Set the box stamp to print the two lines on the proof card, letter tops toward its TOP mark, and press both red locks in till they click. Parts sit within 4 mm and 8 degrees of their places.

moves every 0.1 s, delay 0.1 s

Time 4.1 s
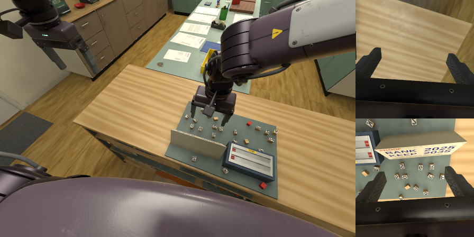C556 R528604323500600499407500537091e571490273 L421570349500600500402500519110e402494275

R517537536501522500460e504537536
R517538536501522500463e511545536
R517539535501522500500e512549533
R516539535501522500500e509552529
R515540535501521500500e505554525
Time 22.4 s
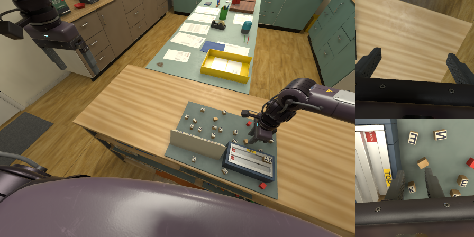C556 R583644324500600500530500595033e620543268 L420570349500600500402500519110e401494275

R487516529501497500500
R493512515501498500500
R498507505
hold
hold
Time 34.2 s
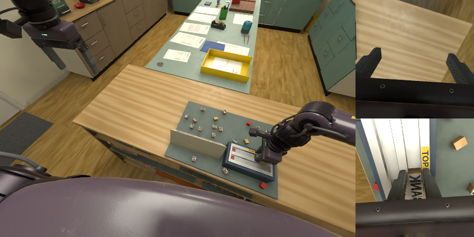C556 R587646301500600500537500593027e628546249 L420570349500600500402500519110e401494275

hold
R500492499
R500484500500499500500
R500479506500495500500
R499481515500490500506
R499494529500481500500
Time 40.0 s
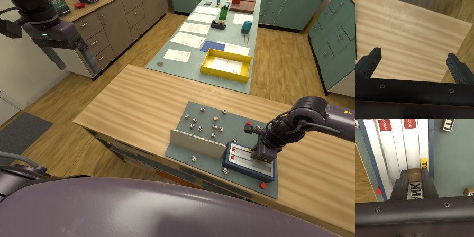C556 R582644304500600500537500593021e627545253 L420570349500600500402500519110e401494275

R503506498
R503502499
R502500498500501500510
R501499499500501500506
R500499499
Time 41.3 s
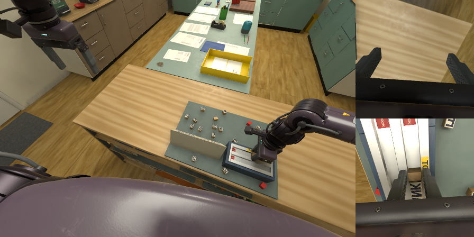C556 R584646303500600499537501593027e627545253 L420570349500600500402500519110e401494275

R501482500501501500500
R506480503500508500500
R513482507500518500506
R523492514500532500500
R532502521500543500500e500499502
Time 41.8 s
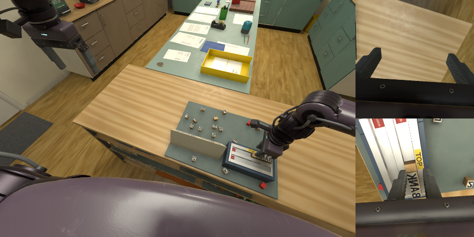C556 R588638306500600500555500583027e628544249 L420570349500600500402500519110e401494275

R537508523500548500500e498500507
R538510524500551500500
R537512524500551500500
R536514523500549499500
R534516521500547499500
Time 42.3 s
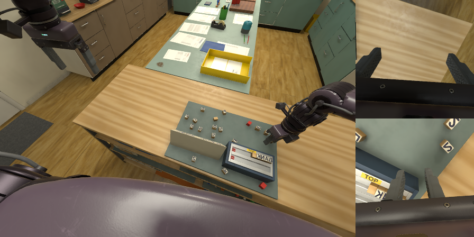C556 R608644319499600499600501504033e626547254 L420570349500600500402500519110e401494275

R531517520501543499500
R523515514501531499500
R513511508501518499500
R505506503500508500500
hold
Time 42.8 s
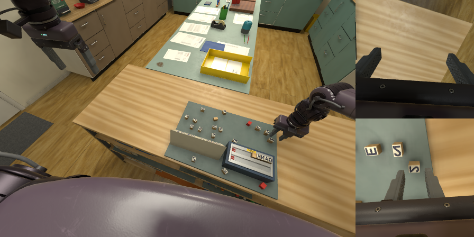C556 R621652327500600500585500447033e624551260 L420570349500600500402500519110e401494275

hold
R499499498
hold
R498502498501501499500
R496505497501503499500e499499502
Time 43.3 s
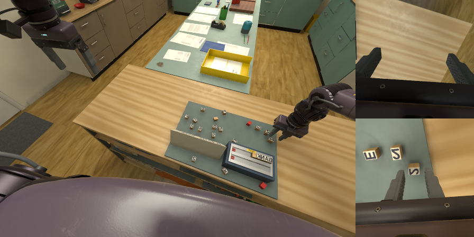C556 R621652327500600500585500447033e624551260 L420570349500600500402500519110e401494275

R497506497
R499505499
R500508499
R500511499
R500510499
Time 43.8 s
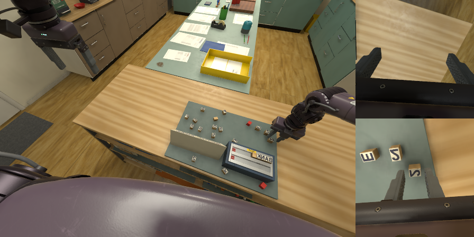C556 R620656327500600500583500445033e624552261 L420570349500600500402500519110e401494275

R499506499500500500479
R499503499
hold
hold
hold
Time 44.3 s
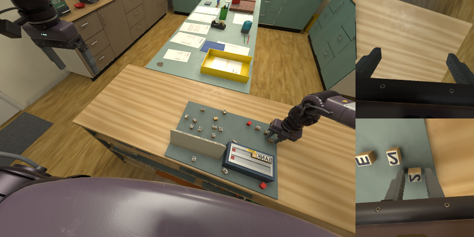C556 R620659327500600500583500445029e623553262 L420570349500600500402500519110e401494275

hold
R499498499
R498492498501498500500
R495485497501495500500
R487478492500484500500
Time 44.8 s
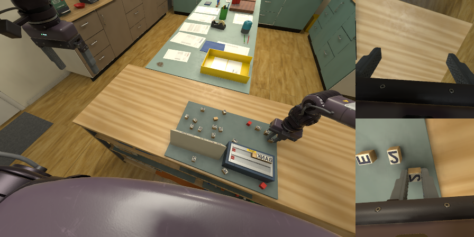C556 R619657326500600501584500446021e624551260 L420570349500600500402500519110e401494275

R477474486499472500500
R470474482499463500500
R466477480500459500500
R464480480500457500500e502489493
R464482479499455500500e501489496
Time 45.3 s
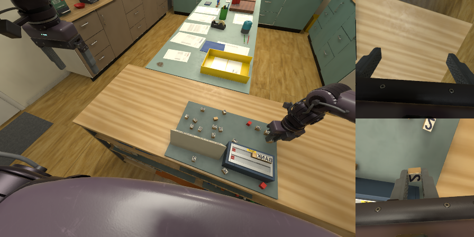C556 R605644319500600501600500506021e627545253 L420570349500600500402500519110e401494275

R464483479499455500500e499492500
R464484479499455500500e499493501
R465485481500456500500e499493502
R467489481500459500500e497494506
R474500485499468500500
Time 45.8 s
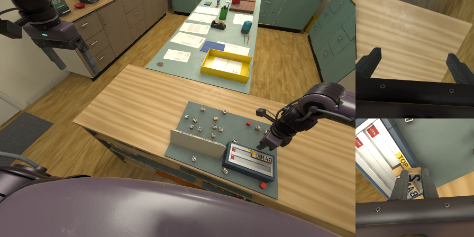C556 R585636308501600501561499580021e627542253 L420570349500600500402500519110e401494275

R483511490499479500500
R492516494500490501500
R498515497
R500509499500499500500
hold
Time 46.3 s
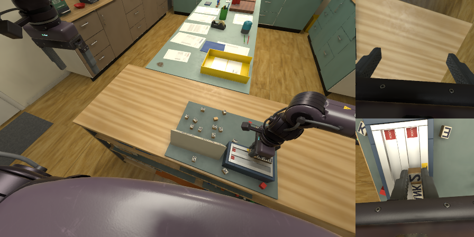C556 R579642304500600500537500593021e626543256 L420570349500600500402500519110e401494275

hold
hold
R500500499501501500500
R500502500500501501500
R500504500500501501500
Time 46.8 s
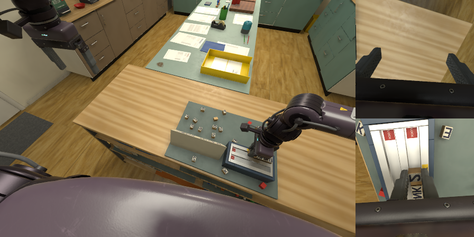C556 R579643305500600500537500593021e626544256 L420570349500600500402500519110e401494275

R501505500
R500505498
R500505498
R501505498
R502504499
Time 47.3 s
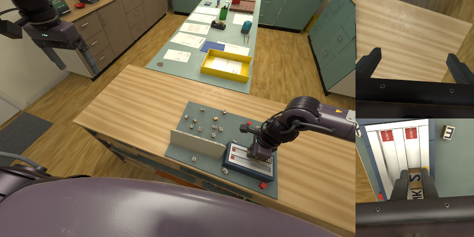C556 R579646305500600500537500593021e626545256 L420570349500600500402500519110e401494275

R503503499
R502501498500500500510
R501500499500500500506
hold
R500499499
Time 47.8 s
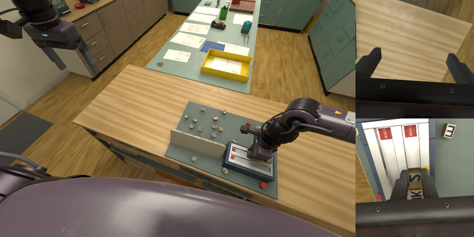C556 R580646305500600500537500593031e626545256 L420570349500600500402500519110e401494275

hold
hold
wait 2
R500491499
R499483501500501500500
R495480507500505500500
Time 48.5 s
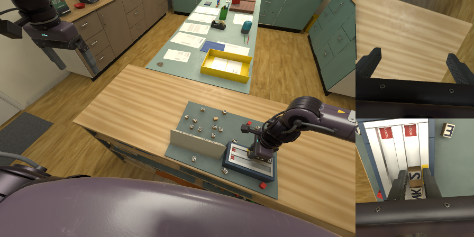C556 R580643305500600500538500593027e626544255 L420570349500600500402500519110e401494275

R491482515500510500506
R483490529500519500500
R475498542500527500500e475496547
R470503549500530500500e469499551
R470504551500531500500e465503548
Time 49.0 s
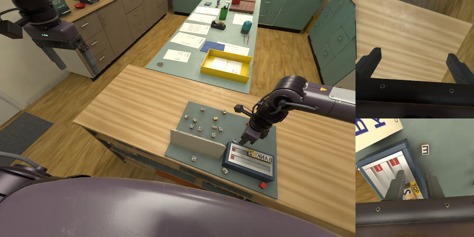C556 R569639323500600500570500571033e616542273 L420570349500600500402500519110e401494275

R470505549500532500500
R470506549501532500500
R471508549501532500500
R472509549501532500500e451510534
R472510549501531500500e443510531
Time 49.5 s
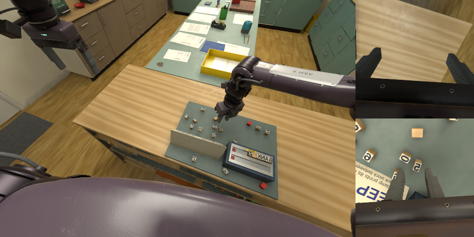C556 R553643351500600500599500517033e593547295 L420570349500600500402500519110e401494275

R473511548501530500500e438512528
R478511539501525500500e440511520
R483509531501520500500e443513514
R487507527501518499500e438518508
R490508521501514500500e441524503
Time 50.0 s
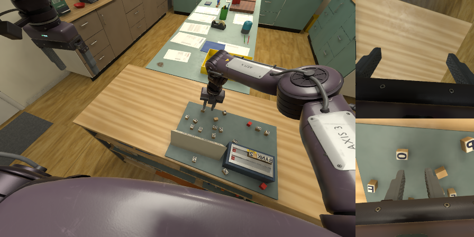C556 R541649372500600499596500471033e561554304 L421570349500600500402500519110e401494274

R492508515501510500500e450525496
R496505508501505500500e467519496
Re487509497
R502499497
hold
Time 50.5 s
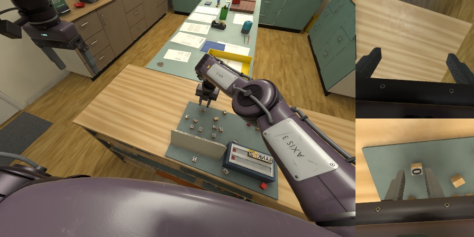C556 R539652378500600500593500463033e548561303 L421570349500600500402500519110e402494274

hold
hold
R502501494
R503504493501499499500
R503506494
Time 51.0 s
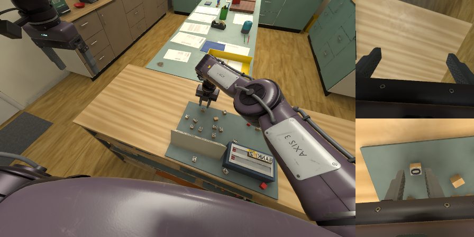C556 R539653377500600500593500463033e548561304 L421570349500600500402500519110e402494274

R502507495500499500500
R501509496
R501510496
R500509496
R501506497500500500479e498504499
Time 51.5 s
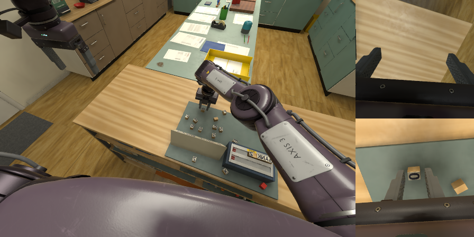C556 R539658377500600500593500464033e547565303 L421570349500600500402500519110e402494274

Re501500500
R502499496
hold
hold
hold
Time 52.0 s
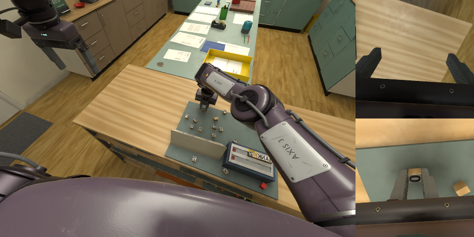C556 R539659377500600500593500464021e547564303 L421570349500600500402500519110e402494274

R502498495
R504494492500498500500
R507489487500495500500
R511487478500489500500e543480502
R515485471500484501500e554483500
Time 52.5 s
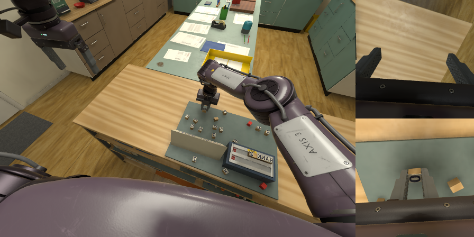C556 R542656372501600501596499472021e561557304 L421570349500600500402500519110e402494274

R517484466499481501500e554486493
R520483459499476500500e554485487
R523483453500471500500
R524484450499470500500
R525487449499470500500
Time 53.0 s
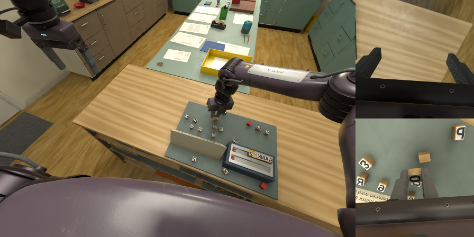C556 R551647353500600502599499514021e587548298 L420570349500600500402500519110e401494274

R525487449499469500500
R525488449498469500500
R527490449498469500500
R527491449499469500500
R527492449499470499500
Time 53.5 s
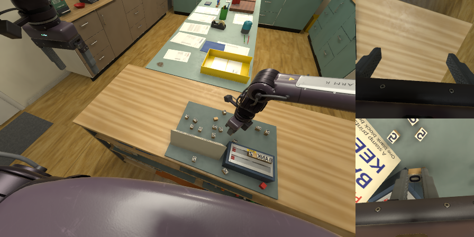C556 R566640324500600502570499571021e613538276 L420570349500600500402500519110e401494275

R525493451499471499500
R520496459499476500500
R514501470499483500500
R508508484499490500500
R503512495e502510500
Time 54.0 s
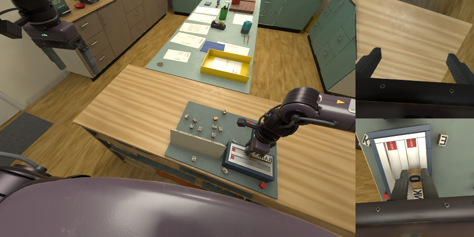C556 R575640306500600501537499593021e623538260 L420570349500600500402500519110e401494276

R500508499e500509503
hold
hold
hold
hold
